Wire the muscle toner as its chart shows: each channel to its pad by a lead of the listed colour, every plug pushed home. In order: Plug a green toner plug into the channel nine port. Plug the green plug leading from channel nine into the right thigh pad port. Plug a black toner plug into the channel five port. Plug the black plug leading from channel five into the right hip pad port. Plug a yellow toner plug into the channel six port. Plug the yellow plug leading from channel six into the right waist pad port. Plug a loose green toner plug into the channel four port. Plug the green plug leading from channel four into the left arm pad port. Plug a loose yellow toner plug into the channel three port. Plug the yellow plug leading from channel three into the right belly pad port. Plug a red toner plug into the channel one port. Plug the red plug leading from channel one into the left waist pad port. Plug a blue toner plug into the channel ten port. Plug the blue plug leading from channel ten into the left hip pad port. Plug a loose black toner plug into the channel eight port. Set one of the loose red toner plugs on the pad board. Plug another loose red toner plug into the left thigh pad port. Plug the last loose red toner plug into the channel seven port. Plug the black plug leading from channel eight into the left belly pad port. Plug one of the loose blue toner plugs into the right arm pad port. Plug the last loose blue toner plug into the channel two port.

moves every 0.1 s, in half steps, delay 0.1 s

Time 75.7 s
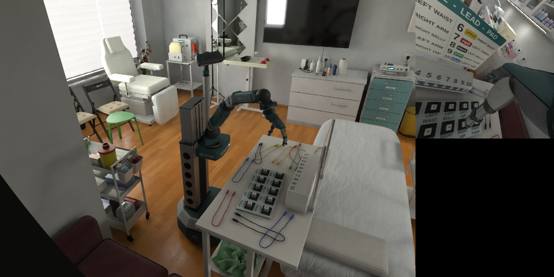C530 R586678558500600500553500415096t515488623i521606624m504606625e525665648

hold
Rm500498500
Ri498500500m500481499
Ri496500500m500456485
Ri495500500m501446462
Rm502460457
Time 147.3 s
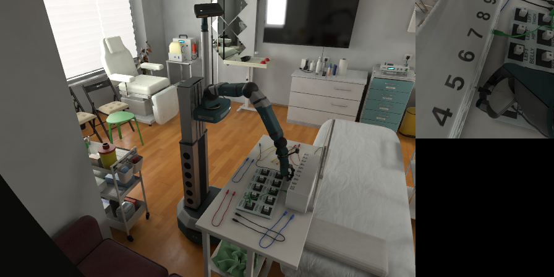C530 R621756577564574521452559435000t518535606i519556607m507545563e558636630

R521496488t503519490i504482488
R523494489498498499500
R520494490
R515498493
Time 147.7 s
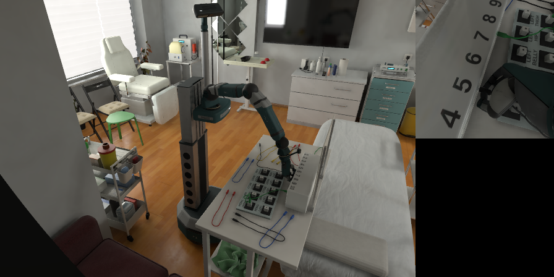C530 R624755575563574521453559435000t517536605i519556608m507545563e558638630

hold
hold
R504498498500500500500t504514494i503484490m500500499
R497498500t504510496i503488493
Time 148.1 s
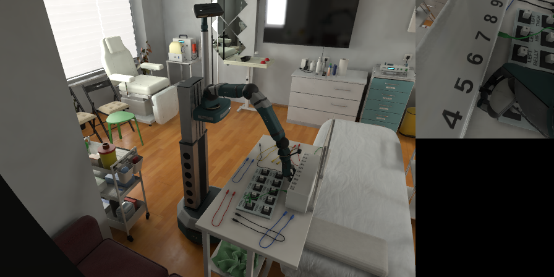C530 R623755575564574521453559435000t517536605i519557608m507545563e558638630

R494500501t504507497i502490494
R493500502t503506498i502491495
R493498502t502505498i502492495
R495500504502500501500i501493496
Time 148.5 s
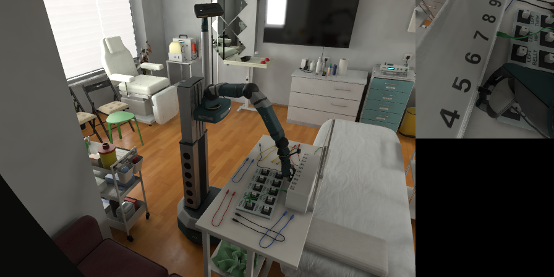C530 R623755575564574521453559435001t519535606i519557608m507545562e558637630

R495500504t501504498
Ri501494496
Rt500504499
Rt500504499i501495497
Rm500500501
hold
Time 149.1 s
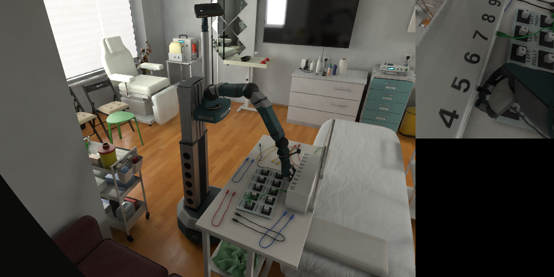C530 R623755576563575521452559435001t519534607i519557608m507545563e558637630

Rt500503499i500496498
R497500500t500501499i500499499
Rt500499500i500501500m500500499
R497498500t500497500i500503500
R494492498t500495500i500505499
R480476497500504500500t499494501i499507499m500499505
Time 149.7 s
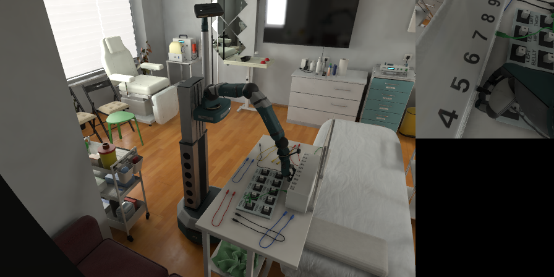C530 R622755576563575521452559435005t519532607i519559608m507545562e558636630

R464456498500506500500t499499500i499505500m500498507
R460424500t499501499i499502500m500499508
R470402510t499502499m500500506
R494412545498482503500i500499500m500500505
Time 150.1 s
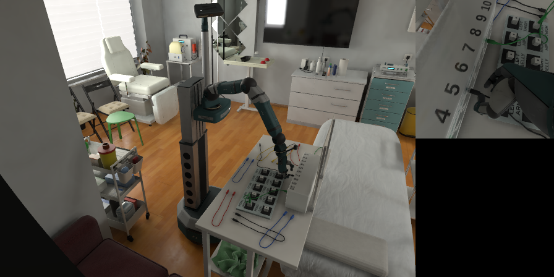C530 R615743575564574519450559436009t518529607i518565608m507544570e552621632

R513440587492460507500
R522468615490444510500
R521488633490434510500
R515498641487430510500
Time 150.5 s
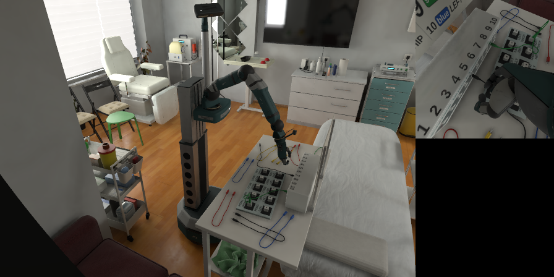C530 R617732595552579533470553421009t518530606i518564608m507543574e552609643

R509500643487430510500
R499500643486428509500
R492498643486426509500
R484498640486426509500
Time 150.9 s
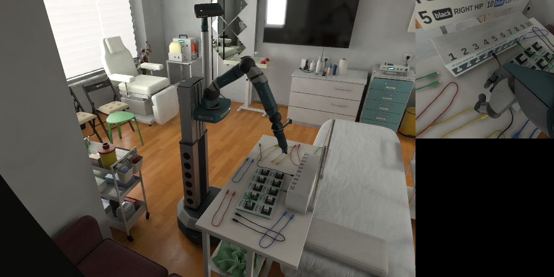C530 R616732625525586545512543411009t518530606i518564608m507543574e554602656

R476500637484426508500
R469500633485426507500
R463500627485426507500
R457500622484426505500
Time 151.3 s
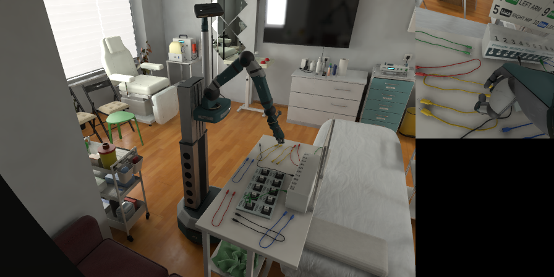C530 R609732652496592540556535425008t518530606i518564608m507543574e553596668

R451500618484426505500
R444500610484426505500
R442506602484428501500
R449536582483442485500
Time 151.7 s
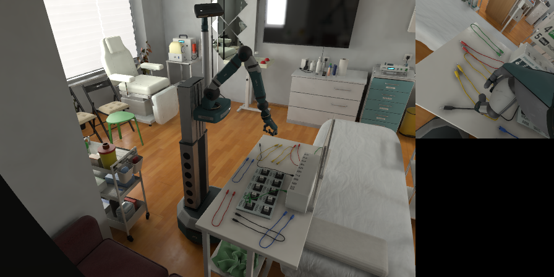C530 R596732674476595520587530461008t518530606i518564608m507543574e551591679

R460570560484456468500
R478588533488476462500
R491588516493492465500
R498572506499500477500
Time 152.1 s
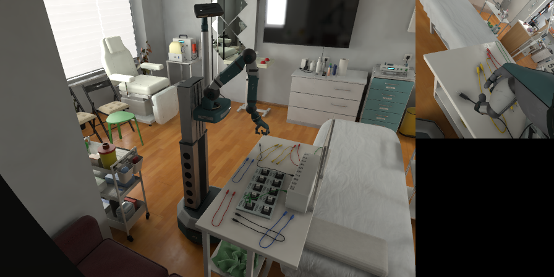C530 R590747683494600504598507484008t518530606i518564608m507543574e567607681

R499552504
R499528502
R500510500
hold
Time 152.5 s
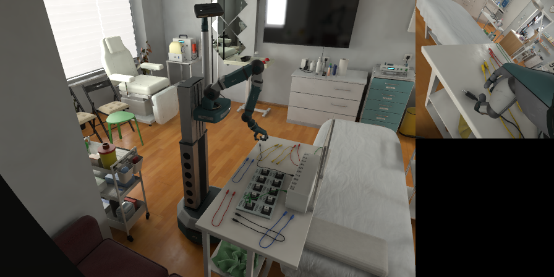C530 R590756683501600504599500484008t518530606i518564608m507543574e573616681

hold
R498520506497494500500
R499538512494488501500
R501544513493488500500
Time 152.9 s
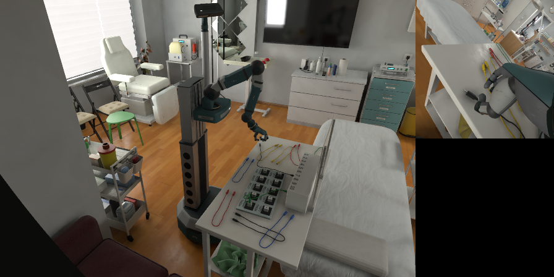C530 R590759684500600503599500487008t518530606i518564608m507543574e576620682

R500542510496490499500
R498536506497494500500
R498530503t500504500i500496500
R500516500t500502499i500498499
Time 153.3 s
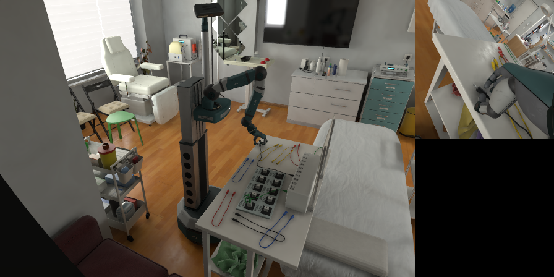C530 R590767686500600500600500493008t518530606i518564608m507543574e580629683

R500506500t500503500i500497500
Rt500500499i500499500
Rt500502499i500498500m500500498
Rt501504499i501496499m500500497
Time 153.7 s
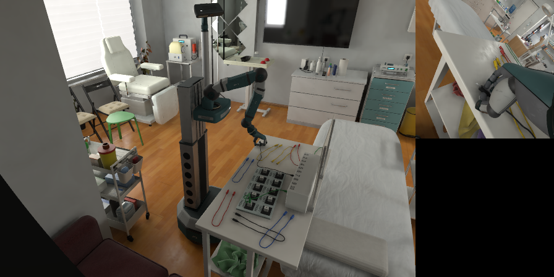C530 R590768686500600500600500493004t518533605i518561606m507543574e580629683

R497504500502502501500m500500497
R497502500508514499500t500503499i500496500m500500497
R498502499518526496500t500503499m500500497
R497504498526538495500i500496500m500500497
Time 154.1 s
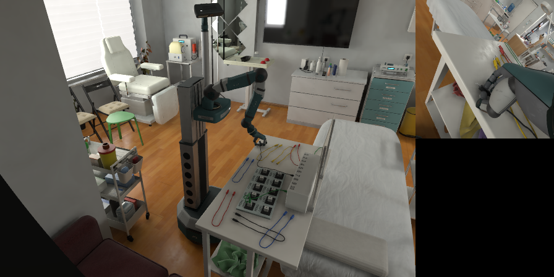C530 R590768686501600504599499486001t518535605i519558606m507543570e580630682

R497504498533546492500t500504499m500500497
R497504498537548487500t501503500m500500497
R497504498537548483500t501501500i500498499m500500497
R496506499537546480500i500499500m500501498
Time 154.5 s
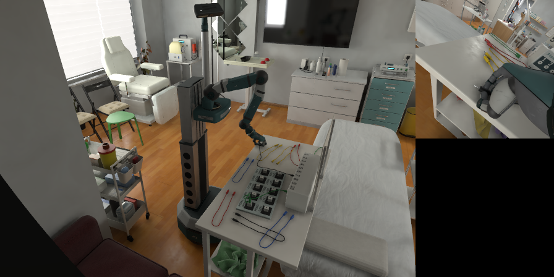C530 R590768687514596526589499455000t517536605i518558607m507544566e582636680

R496506499537542477500t500500501m500501500
R496506499535536473500t500499501m500500503
R498506499529530474500i500499500m500500502
R498506499519518484500i500499500m500500499
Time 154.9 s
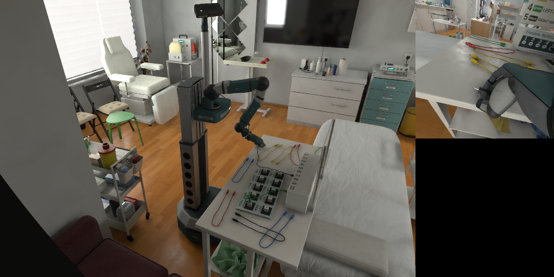C530 R591768687540582541573499432001t518535605i518558607m507544566e584648679

Rt500499500i500501500
Rt500498500i500502500
hold
hold
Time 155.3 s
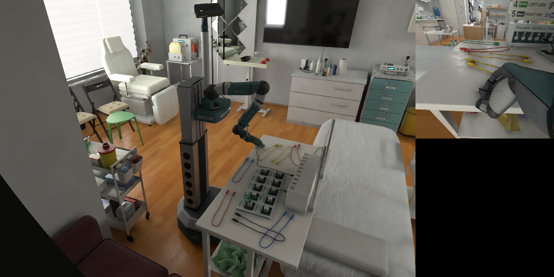C530 R591768687545578543569500428002t518534605i519559606m507544565e584650679

Rt499499502i499501502m499499509
Rt499502501i499499501m499499508
Rt499504500i500497500m500500503
Rt500505498m500500498
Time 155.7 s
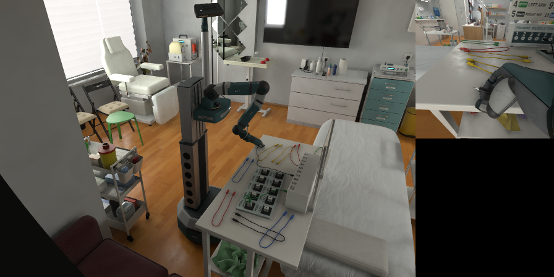C530 R591768687545578543569500428001t518534606i518559607m506543570e584650679

Rt500505498i501495498m500500497
Rm500500497
R500502500m500500497
R500488500m500500497
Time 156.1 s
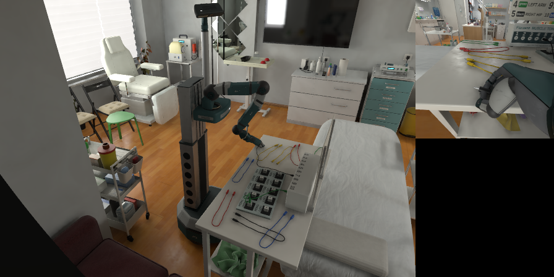C530 R591768687545578543569500428000t519535605i519558606m506543567e584650679

R502472501
R500460500t500505498m500501498
R500460500
R500476500
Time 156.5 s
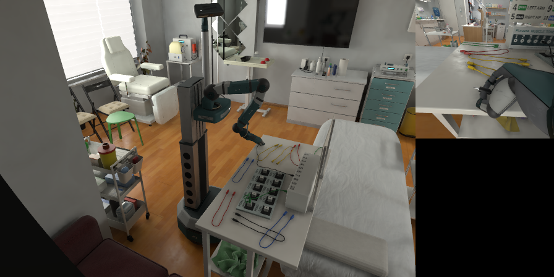C530 R591762687545578543569500428000t518535606i519558607m506544564e583642679

R500492500m500501499
hold
hold
R500474500499500482500t501508496i501492497
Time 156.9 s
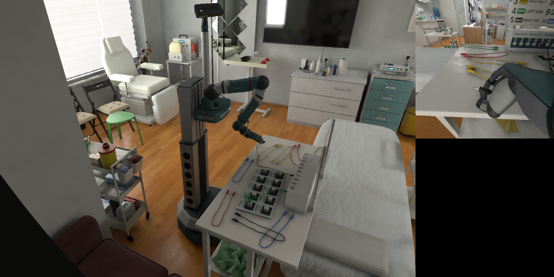C530 R591760687545578543569500428001t518535606i519558607m506545563e583641679

R504448495493500465500t501512494i502489495
R515438469481500461500
R532440439468502466500t501512494i502489494
R543454408456506482500
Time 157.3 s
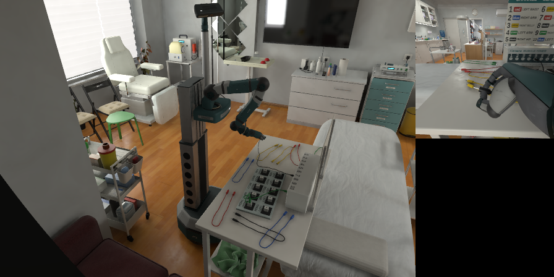C530 R595747681563570533566474430000t518536605i519557607m506545563e583642674

R546472384448508499500
R541482371447510511500
R531484364447510515500
R518484364449510519500
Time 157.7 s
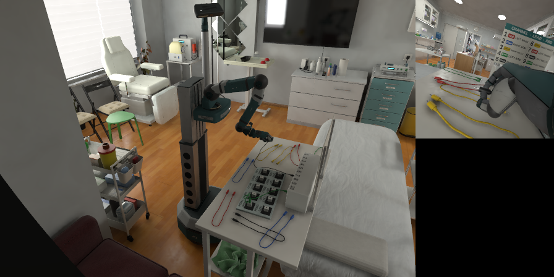C530 R604743653561579500564451440000t518536606i519557607m506545563e575631658

R508484364452510522500
R499484363456510522500
R491484361457510525500
R481484364458510526500
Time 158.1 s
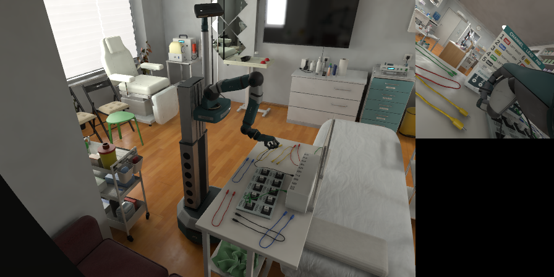C530 R604740624546583469569445454000t518536606i519557607m506545563e565624645

R474484364460510528500
R466486368464510528500
R457486369466510529500
R449486370467510531500
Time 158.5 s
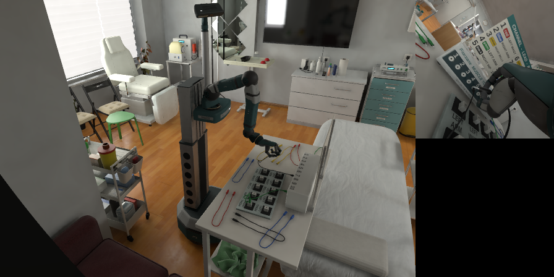C530 R597737595526579444578449464000t518536606i519557607m506545563e554620635

R441488374468510533500
R434488377471510533500
R429488383472510531500
R423488389473510533500
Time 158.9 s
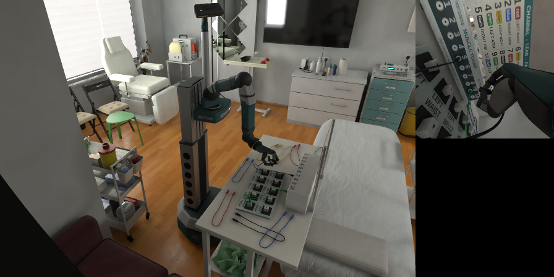C530 R583734568504568427586461468000t518536606i519557607m506545563e544620627

R416490391477510535500
R411490395478510536500
R410494404479510535500
R427522427485508527500
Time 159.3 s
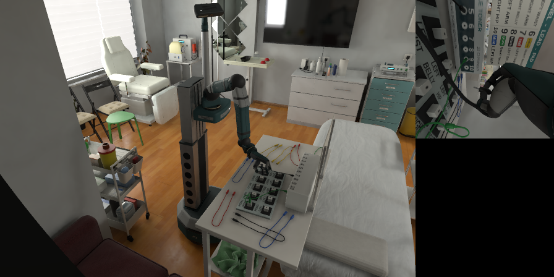C530 R564731545483553417592479467000t518536606i519557607m506545563e534622620

R450554453491506518500
R474568478
R490566493
R499556502
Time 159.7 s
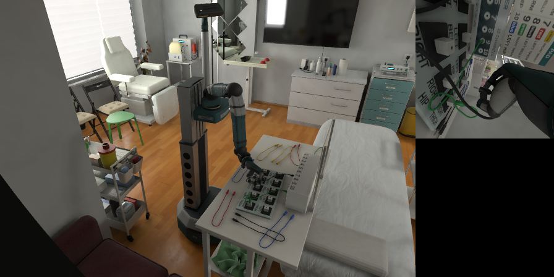C530 R557744539477548416593485466000t518536606i519557607m506545563e532634614

R500544503
R502524501
R502508501
R502500501
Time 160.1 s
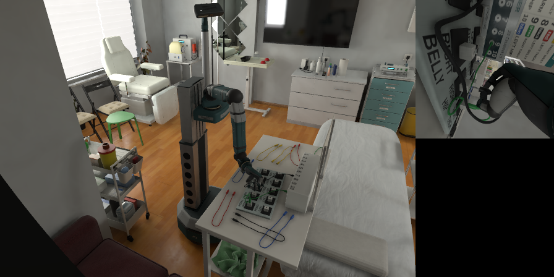C530 R557749539477548416593485466000t518536606i519557607m506545563e533640612

hold
hold
R500504500
R498508499
R500508497
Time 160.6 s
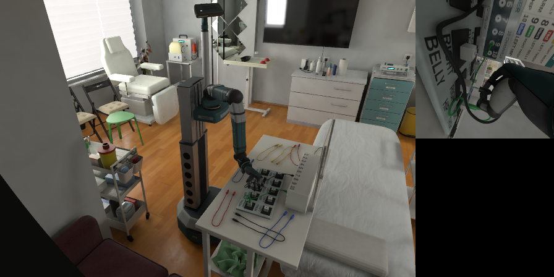C530 R557750539477548416593485466000t518536606i519557607m506545563e533640612

R500506500
R500506500
R500506500
R500506500
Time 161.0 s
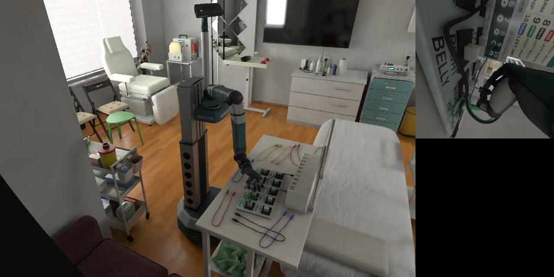C530 R557752538477548416593485466000t518536606i519557607m506545563e533642612

R500506500
R502506501496498502500
R502508501495498504500
hold
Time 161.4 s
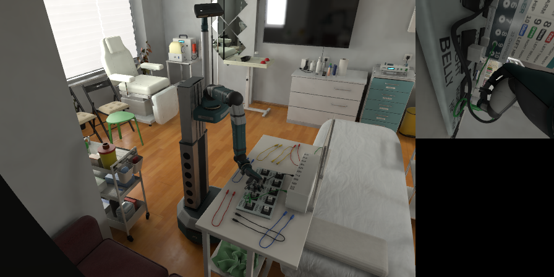C530 R557753539477546414593485467000t517536606i519557607m506545563e533644611

hold
hold
R499512502t503517490i503485491
R498518503t504518489i504484490
R495524504t504518489i503483490
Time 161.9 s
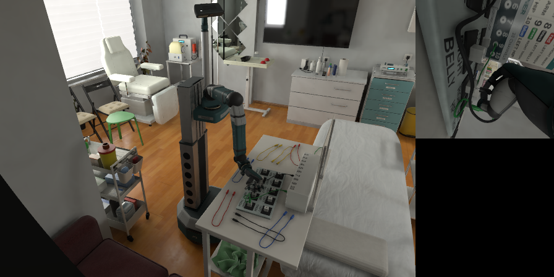C530 R557754539477546414593485467000t516537605i519557607m506545563e533645611

R495524504
R496520505
R498516503
hold
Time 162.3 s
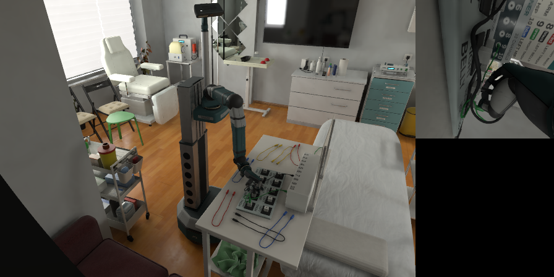C530 R557756539477546414593485467000t515538604i519558607m506545563e533647611

hold
R499504502t505513493i502485491
R500498500500500500500t505509496i501489494
R500494500t505507497i501491495
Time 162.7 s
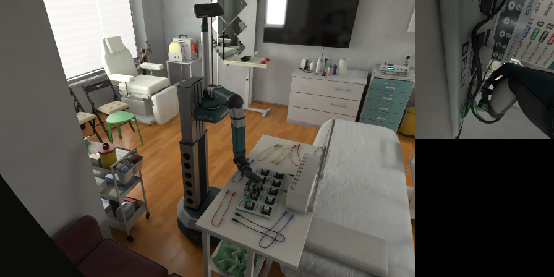C530 R557756539476546414593485467000t515538605i519558607m506545563e533646611

R500492500t504506498i501493496
R500492500t503505498i501494497
R500492500t502505498
Rt502504498i501495497
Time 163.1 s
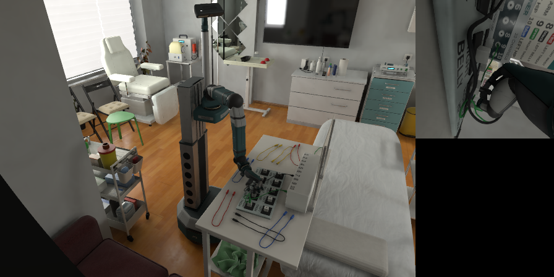C530 R557755539476546414593485467000t518536606i518558608m506545563e533646611

Rt501504499
Ri501496498
hold
Rt500504498
hold
Rt500503499i500497498
Rt500501500i500499500
Rt500499500i500501500
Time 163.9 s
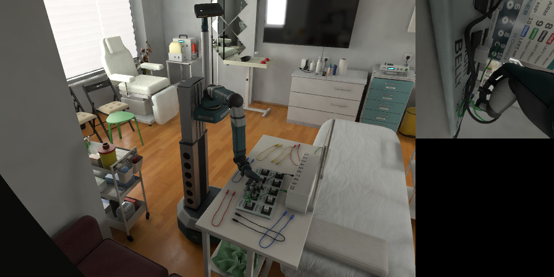C530 R557754539476545414593485467001t519535606i518558608m506545563e533645611

Rt500497500i500503500
Rt500495500i500504500
Ri500503500
Ri500503500m500499503
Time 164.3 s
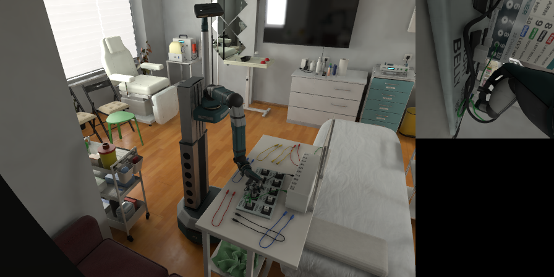C530 R557754539477545414593485467007t519532606i518562608m506545563e533645611

Rt499499500m500499507
Rm500498507
R500500503i499500500m500500506
R502496507t499500500m500500505
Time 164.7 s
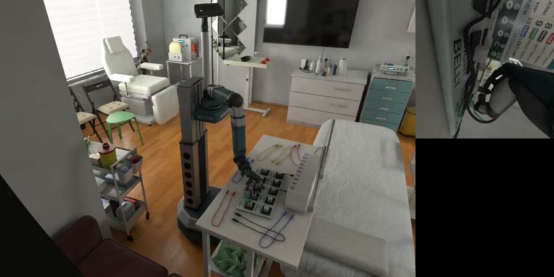C530 R557754539477546414593485467008t518530606i518564608m506543570e533645611

R506482522500498500500
R509464534500496500500
R510436537500496500500
R511412533500496500500
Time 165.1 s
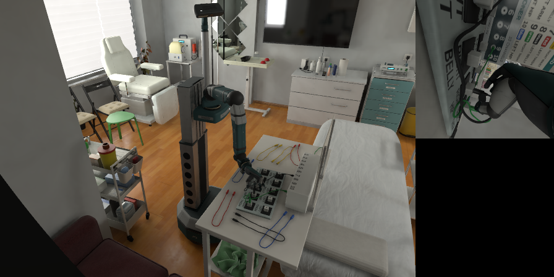C530 R558749544479546414594485469008t518530606i517564608m506543574e534637614

R520406530503494500500
R535416531508494496500
R563450546514490491500
R591482569521486488500
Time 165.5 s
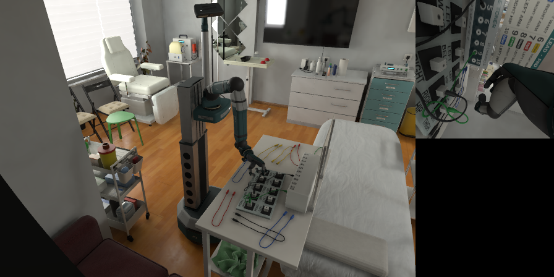C530 R564731551483549415595484472008t518530606i517564608m506543574e536619622

R601498582525484486500
R601498589527486487500
R596500596528486489500
R592500600527486490500
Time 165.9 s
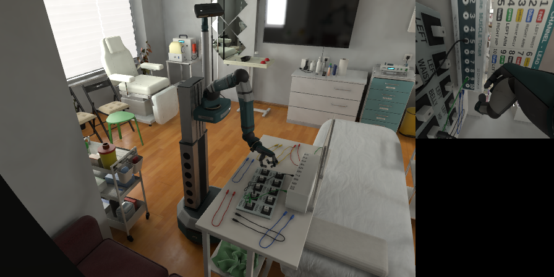C530 R585730569497565424596480479008t518530606i517564608m506543574e545613632

R589500605529486491500
R585500610529488494500
R577500614529488494500
R571500619530488497500
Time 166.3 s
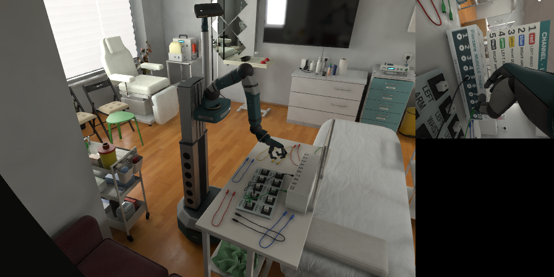C530 R604731592508579439596478484008t518530606i517564608m506543574e552609644

R565500625531488498500
R561500627530490500500
R552502628529490501500
R545500630528492503500
